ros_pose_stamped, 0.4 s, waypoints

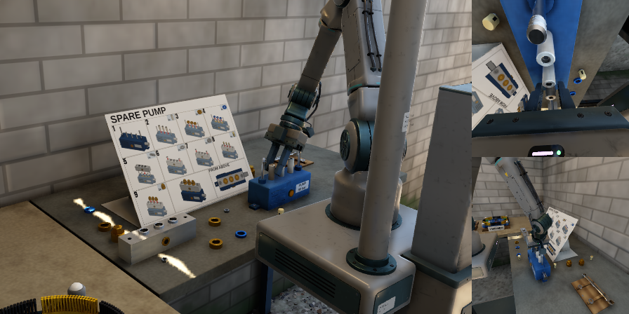R 415 -54 101, -7 49 -87, -99 -14 0, 27. Base. Camera -537 844 587, 74 -59 -33, -61 -79 4
pose: {position: {x: 0.4146, y: -0.0540, z: 0.1009}, orientation: {x: -0.729, y: 0.634, z: 0.193, w: 0.170}}
gripper: {position: 0.0272}
base: {forward: 0.0000, left: 0.0000, turn_left: 0.000}

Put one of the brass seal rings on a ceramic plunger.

pose: {position: {x: 0.4148, y: -0.0489, z: 0.1396}, orientation: {x: -0.721, y: 0.645, z: 0.188, w: 0.169}}
base: {forward: -0.0001, left: 0.0000, turn_left: 0.000}
